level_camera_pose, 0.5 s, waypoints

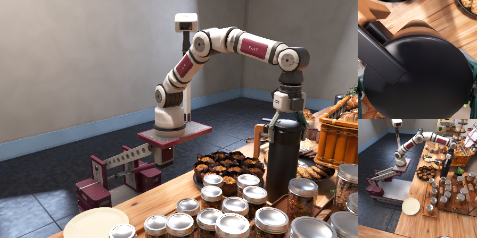R 337 331 853, 0 100 0, 97 0 26, 93. Camera 608, 0 30 95, 100 1 0
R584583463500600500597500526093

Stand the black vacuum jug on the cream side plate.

R569559468501600500597499526074
